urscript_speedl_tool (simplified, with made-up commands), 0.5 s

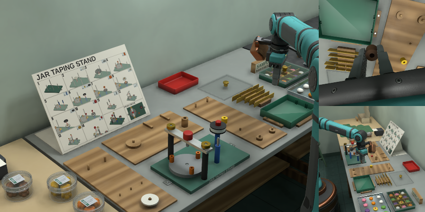R 441 834 1729, 0 100 0, -41 0 -91, 21. Base. Camera 997, 0 48 88, 100 0 0

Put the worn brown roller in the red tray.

speedl(in_tool([0.000, 0.000, 0.000, 0.00, 0.00, 0.00]), a=5)
rq_move(252)
set_base([-0.008, -0.188, -0.002])
